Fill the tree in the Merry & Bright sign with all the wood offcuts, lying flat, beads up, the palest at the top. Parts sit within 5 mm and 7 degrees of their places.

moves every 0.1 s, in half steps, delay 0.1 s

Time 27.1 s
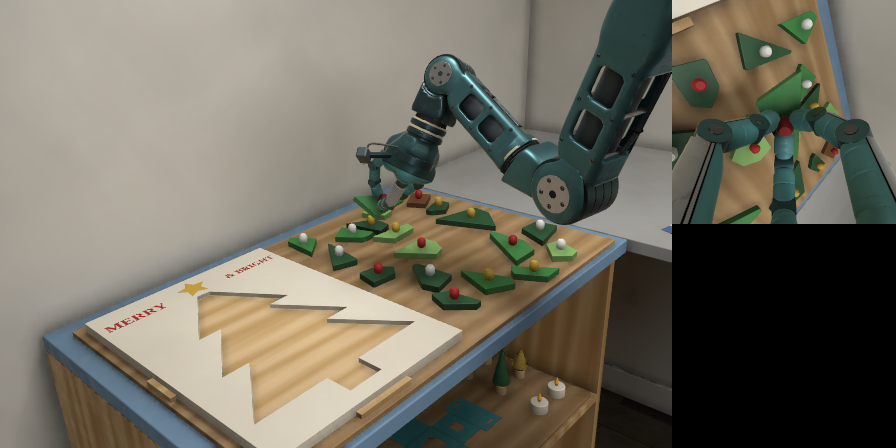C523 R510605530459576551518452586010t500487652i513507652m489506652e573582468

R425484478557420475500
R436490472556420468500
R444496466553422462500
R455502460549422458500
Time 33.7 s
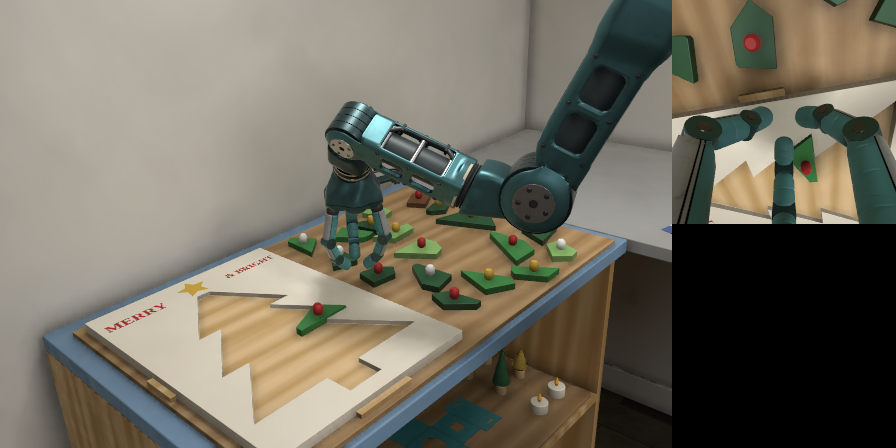C523 R501620504500600500506500400025t500479653i518510653m482510652e559580459

R577496599501524499500
R579496597501526499500
R580496599500526500500
R580498599500526500500
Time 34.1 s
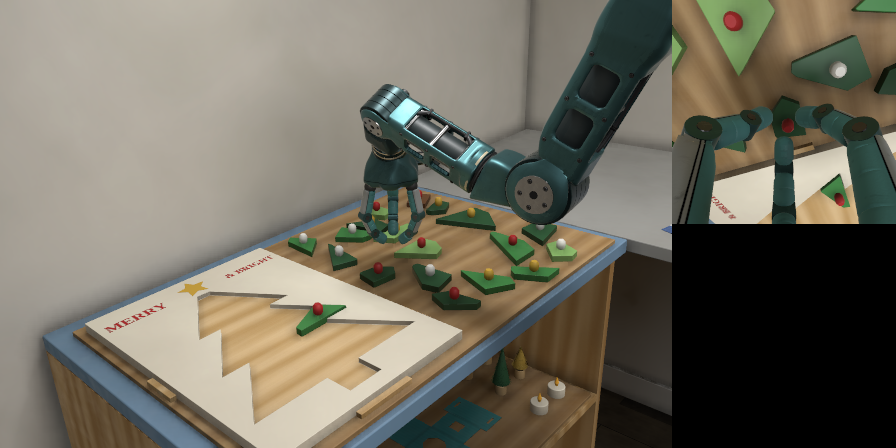C523 R517619524500600500487500401025t500479653i518510653m482510652e564580466

R580500599501526499500
R579502597501526499500
R579502597501526499500
R580504596501526499500
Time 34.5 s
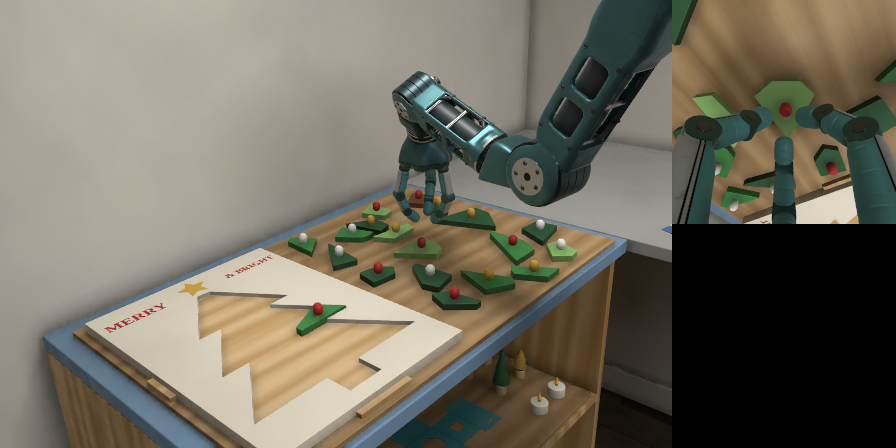C523 R534620545500600500469500405025t500479653i518510653m482510652e566578475

R580506596501528499500
R579508594501528501500
R571510585501524501500
R560512571501520499500
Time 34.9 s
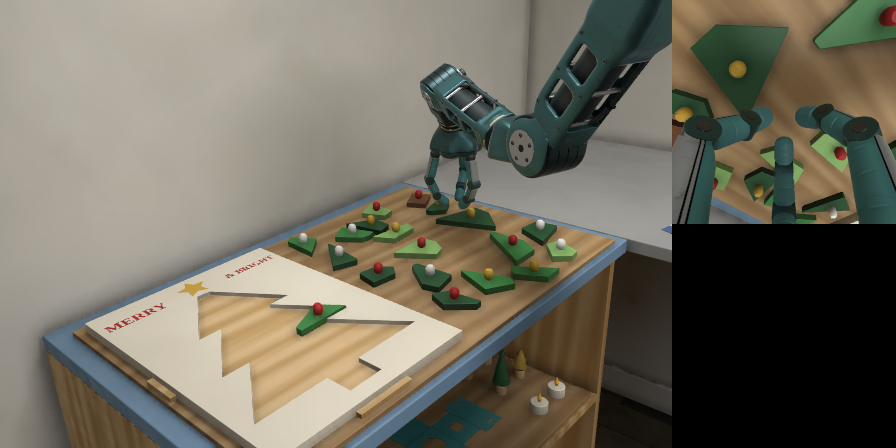C523 R550621564499600499451499413025t500479653i518510653m482510652e569573488

R542514551501514499500
R526516531501508499500
R512512514
hold
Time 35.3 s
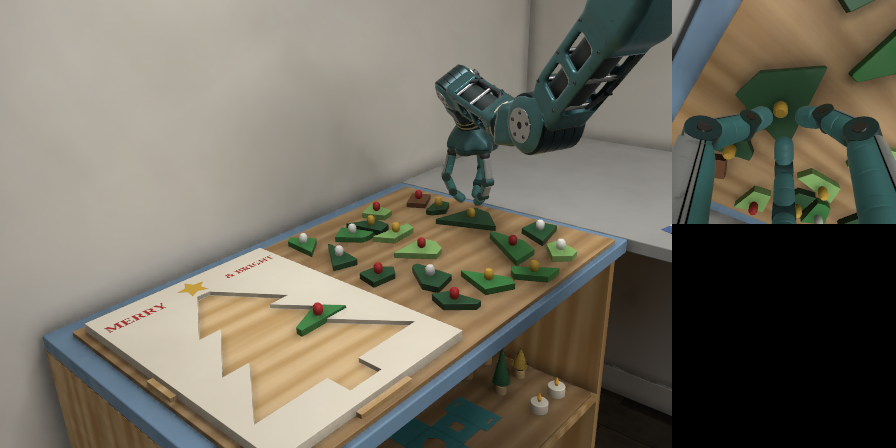C523 R558624574500600499444500417025t500479653i518510653m482510652e571567497

hold
R500502500
R499514501500502500500
R499524501
R497532500
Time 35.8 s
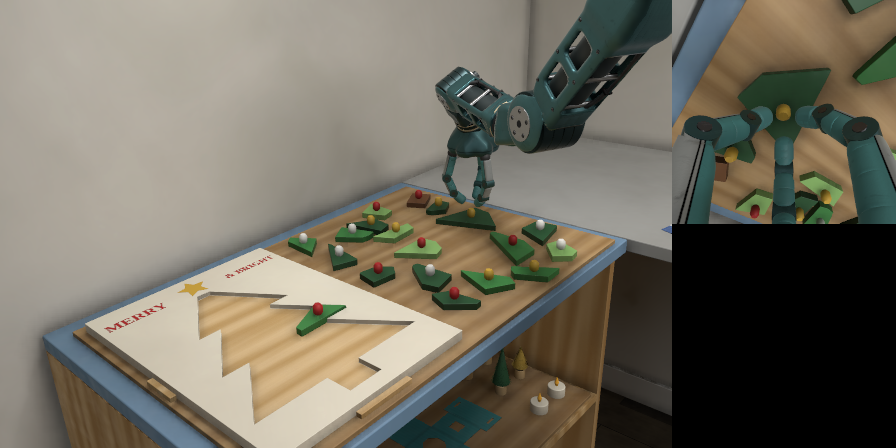C523 R558625574500600500444500417025t500479653i518510653m482510652e571567498

R497532500
R497524500
R499514501
R500508500
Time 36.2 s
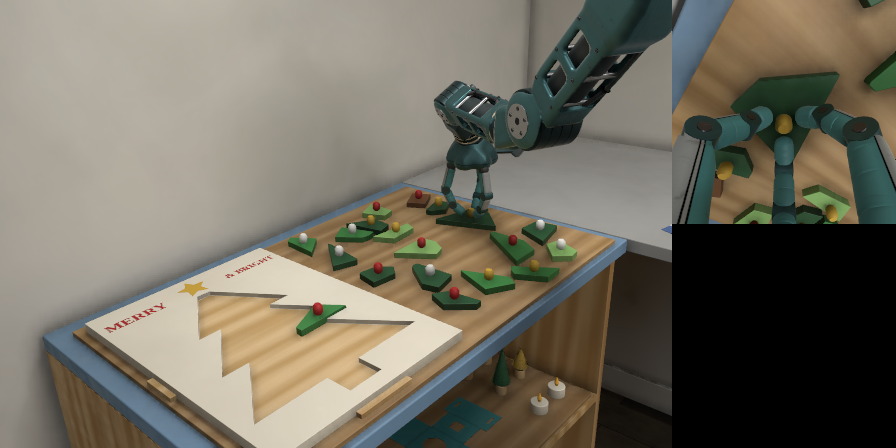C523 R558632575500600500443500418025t500479653i518510653m482510652e570566499

hold
hold
Rt500505500i495497500m504498500
hold
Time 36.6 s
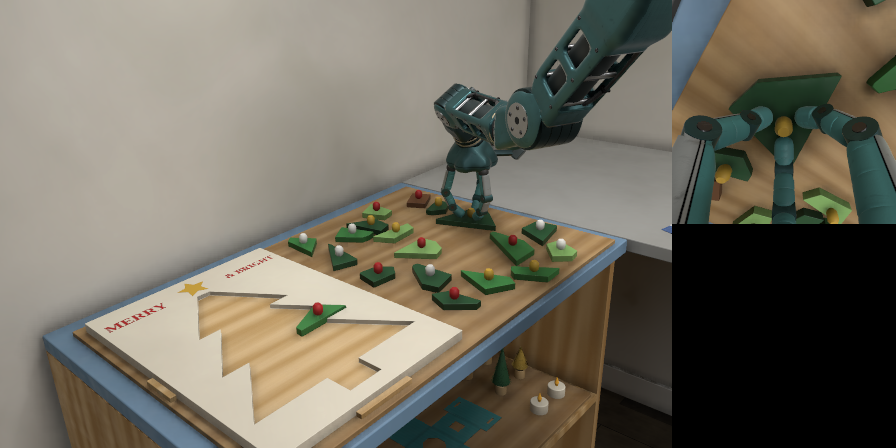C523 R558632575500600500443500418024t500479653i518510653m482510652e570566499

Rt500505500m504498500
Rt500505500i495497500m504498500
Rt500505500i495497500m504498500
Rt500500499i499500500m504497500
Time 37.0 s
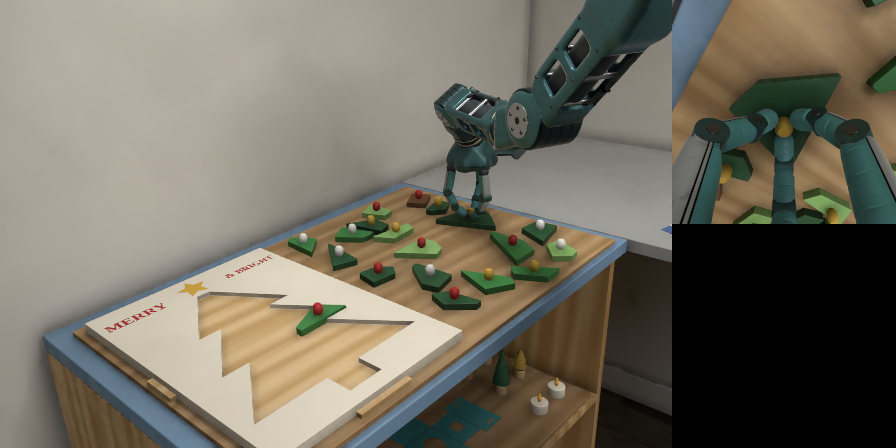C523 R558632575500600500443500418014t500485653i513507653m487508653e570566499

Rt500504498i495497497m504497498
Rt500510495i489494493m510494494
Rt500514493i483490489m515491490
Rt500514493m515491490
R500492500
